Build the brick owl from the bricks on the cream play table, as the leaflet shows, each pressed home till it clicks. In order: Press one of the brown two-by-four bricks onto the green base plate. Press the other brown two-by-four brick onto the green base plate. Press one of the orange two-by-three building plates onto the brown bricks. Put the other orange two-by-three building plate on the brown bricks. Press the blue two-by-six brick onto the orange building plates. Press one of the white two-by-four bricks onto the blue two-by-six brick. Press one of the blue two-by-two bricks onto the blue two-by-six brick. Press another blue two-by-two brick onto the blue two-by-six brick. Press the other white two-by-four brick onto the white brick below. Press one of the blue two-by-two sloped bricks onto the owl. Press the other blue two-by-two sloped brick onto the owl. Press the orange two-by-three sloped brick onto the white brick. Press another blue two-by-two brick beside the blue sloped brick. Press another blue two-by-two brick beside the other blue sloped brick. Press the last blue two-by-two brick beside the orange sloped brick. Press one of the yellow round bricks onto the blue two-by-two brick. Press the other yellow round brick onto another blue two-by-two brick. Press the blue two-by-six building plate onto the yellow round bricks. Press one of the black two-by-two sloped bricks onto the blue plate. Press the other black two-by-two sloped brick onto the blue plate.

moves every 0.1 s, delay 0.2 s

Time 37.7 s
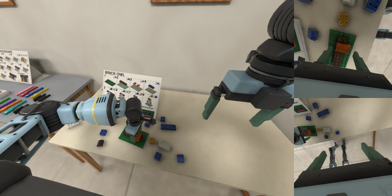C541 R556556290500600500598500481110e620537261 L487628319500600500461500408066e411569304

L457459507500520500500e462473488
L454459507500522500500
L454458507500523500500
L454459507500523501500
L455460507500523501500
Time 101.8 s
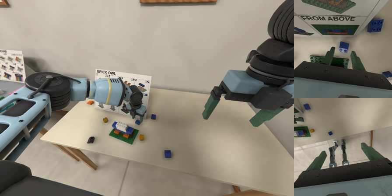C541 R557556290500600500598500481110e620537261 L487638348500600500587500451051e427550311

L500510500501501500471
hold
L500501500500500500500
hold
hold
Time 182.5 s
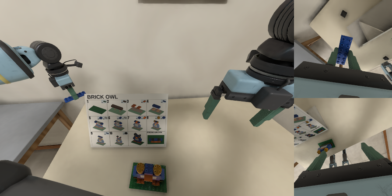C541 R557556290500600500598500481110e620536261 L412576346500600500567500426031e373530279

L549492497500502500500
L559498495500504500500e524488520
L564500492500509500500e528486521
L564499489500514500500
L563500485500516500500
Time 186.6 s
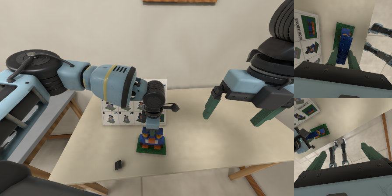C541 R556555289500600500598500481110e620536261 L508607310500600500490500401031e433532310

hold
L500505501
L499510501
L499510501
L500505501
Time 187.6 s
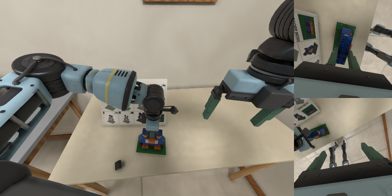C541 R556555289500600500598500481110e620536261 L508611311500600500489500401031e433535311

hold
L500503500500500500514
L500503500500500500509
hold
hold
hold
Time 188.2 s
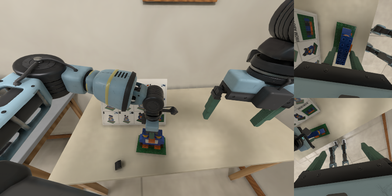C541 R556555289500600500598500481110e620536261 L508612311500600500490500401040e433535310

hold
L500499500
L500492500
L500485500500500500468
L500489499
L500496500
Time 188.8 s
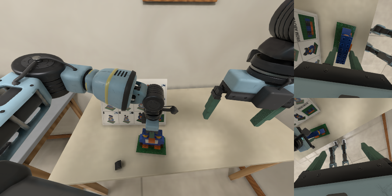C541 R556555289500600500598500481110e620536261 L508609311500600500490500401036e432534310

hold
hold
hold
L500501500
L500504500
L500508500
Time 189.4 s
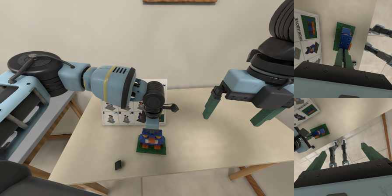C541 R556555289500600500598500481110e620536261 L508608311500600500490500401005e432533310

L500510500
L500514500
L500518500
L500520500e504506501
L500519500e504506501
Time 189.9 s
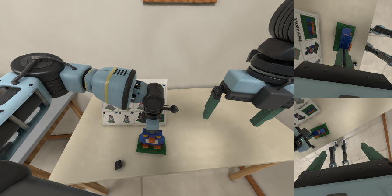C541 R557555290500600501598500481110e620536261 L508610311500600501490501401005e433535311

L500518500
L500511500
L500504500
L500502500
hold
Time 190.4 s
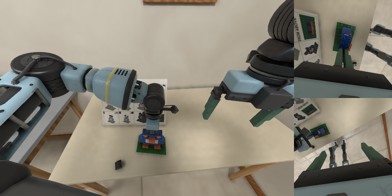C541 R556556289500600500598500481110e620536261 L508609311500600500490500401005e433534310

hold
hold
L500493499
L499485498500500500540
L494482492500499500540
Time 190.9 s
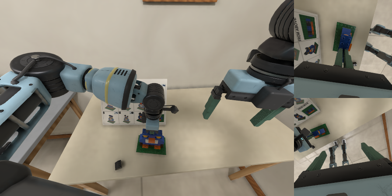C541 R556555289500600500598500481110e620536261 L508607310500600500490500401006e433533310

L486486483500497500538
L476493473500493500500e478490496
L468500468500490500500e472492494
L464510469499489500500e470498494
L463519473499488500500
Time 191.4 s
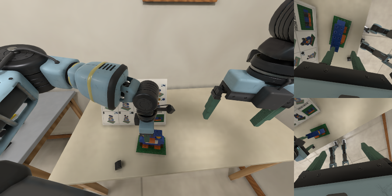C541 R556555289500600500598501481110e620536261 L498603300500600501499501400050e423528308

L465530478499488500500
L467537483499488500500
L468539487500488500500
L469539489500489501500
L471536491500491500500e478521493
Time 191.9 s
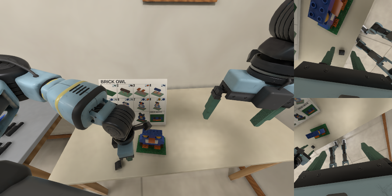C541 R556555289500600500598501481110e620536261 L479618289500600500521500402050e408537306

L474532493500493500500
L481522495
L488513497
L495506499
hold
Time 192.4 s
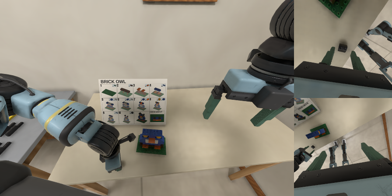C541 R556555289500600501598500481110e620536261 L468633286500600500531500405050e399545302

hold
L500500500
L500501500
L499507500
L499514500
L499519500500501500500
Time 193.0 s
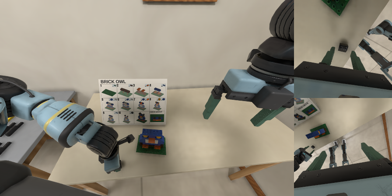C541 R556555289500600500598500481110e620536261 L467634286500600500531500405050e399546302

L499519500
L500515501500501500500
L500509501500501500471
L500504500500500500500
hold
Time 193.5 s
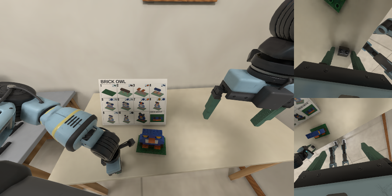C541 R556555289500600500598500481110e620536261 L467642286500600500529500404045e400552303

hold
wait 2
L500498500
L500491500e500492500
L502481500e499486500
L509469501500502500500e504480502
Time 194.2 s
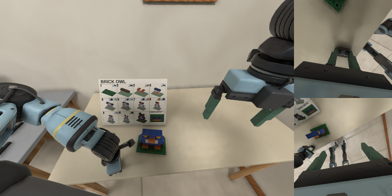C541 R556555289500600500598500481110e620536261 L467642286500600500530500405031e400551303

L518460503500504500500e512474505
L530456506500507500500e526471509
L539455508499510501500e535471511
L543456511499512500500e536472509
L544456514500512500500
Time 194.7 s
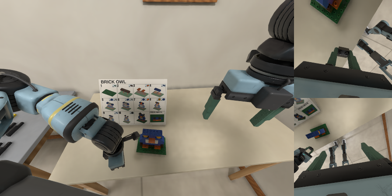C541 R556556289500600500598500481110e620536261 L479621288500600500520500402031e409538306

L543460517500512500500
L543465522500511500500
L544479527500511499500
L545493531500510499500e538501505
L538504530500508500500
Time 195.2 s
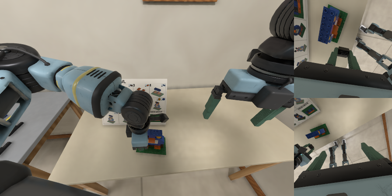C541 R556555289500600500598500481110e620536261 L503601298500600500498500400031e428528309

L528510526501505500500
L517512517
L508511510
L503507504
hold
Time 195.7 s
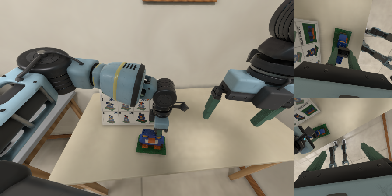C541 R556555289500600500598500481110e620536261 L516605309499600500490499400031e441532310

hold
hold
L499504500
L499507500
L500507500
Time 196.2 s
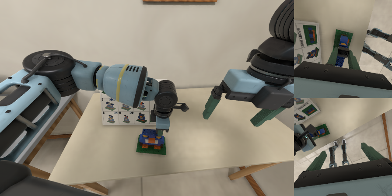C541 R556555289500600500598500481110e620536261 L516607310500600500490500400031e441533310

L500505501
L500505501
L500507500
L500508500
L500509500
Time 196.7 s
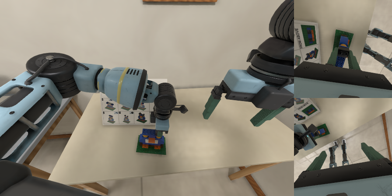C541 R556555289500600501598500481110e620536261 L517610310500600500490500400031e442535311

hold
hold
L500504500
L500501500
hold
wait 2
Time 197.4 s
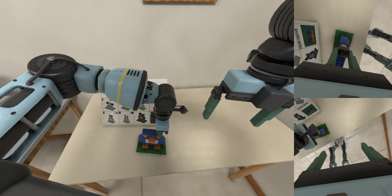C541 R556555289500600500598500481110e620536261 L516610310500600500490500400031e441535310

L500500500500501500519
hold
L500500500500500500500
hold
hold
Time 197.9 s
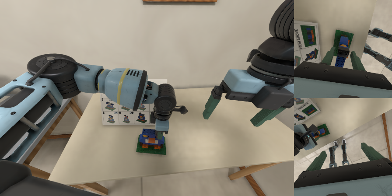C541 R556555289500600500598500481110e620536261 L516610310500600500490500401050e441535310

hold
L500495500
L500487500e500489498
L498474501500498500500
L495460502500495500500
L485453507500488500500
L472454516500480500500e470476493
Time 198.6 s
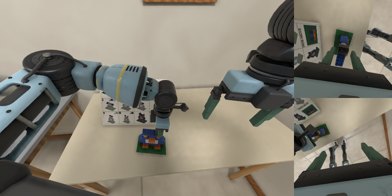C541 R557556290500600500598500481110e620536261 L516603310500600500492500400050e439529310

L463457521499474499500e463475490
L460458522499472499500
L463460521500475500500
L469467518500481501500
L477476513499488501500
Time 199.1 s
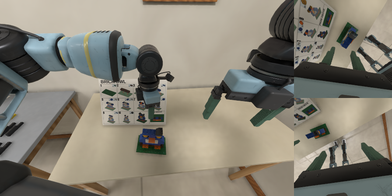C541 R556555289500600501598501481110e620536261 L499578320501600500533500406050e421517304

L485484509500494500500
L492492505
L497497502
hold
L500500500
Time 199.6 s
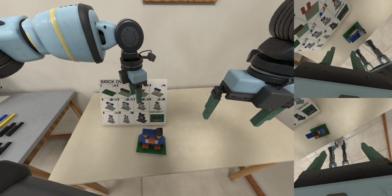C541 R556555289500600500598500481110e620536261 L490568325500600500547500412050e416515302

hold
B503501500
B510504500
B521509500
L499502504499500500500 B532514500
B542518501
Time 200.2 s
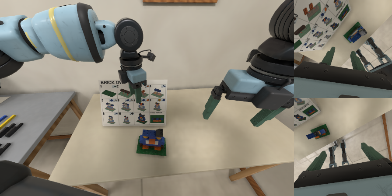C541 R556555290500600501598501481110e620536262 L490568325500600501547501412050e415515303

B550522501
B555524501
B559525500
B560526500
B559526501
